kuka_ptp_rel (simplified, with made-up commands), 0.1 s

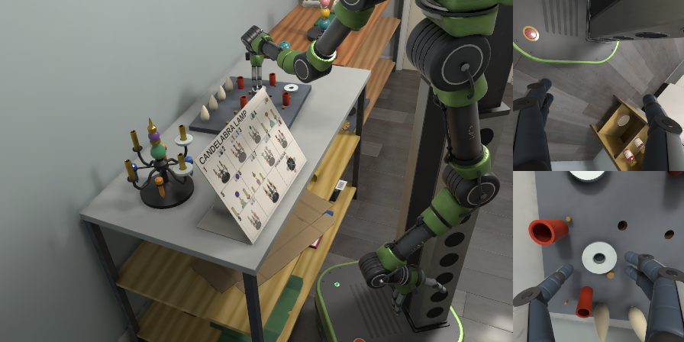R joints 64 29 66 -27 -65 -134, 309 -793 848, 0 0 -100, 26 97 0, 73, tips 0 -45 145, 12 45 147, -12 45 147. L joints 1 -26 71 -1 -109 -1, 20 221 595, -39 0 -92, -92 0 39, 126, tips 0 75 145, 12 -74 147, -12 -74 147. Torso joints 650. Base. Camera 559 1006 1810, -9 -78 -62, -98 17 -7

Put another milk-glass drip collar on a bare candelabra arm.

R: PTP_REL {A1 -0.01, A2 -0.02, A3 -0.80, A4 -0.21, A5 0.72, A6 0.45}
R: GRIP(64.1)
R: SET_thumb({thumb_x 0.0, thumb_y 1.4, thumb_z 0.0})
R: SET_index({index_x 0.0, index_y -1.5, index_z 0.0})
R: SET_middle({middle_x 0.0, middle_y -1.5, middle_z 0.0})
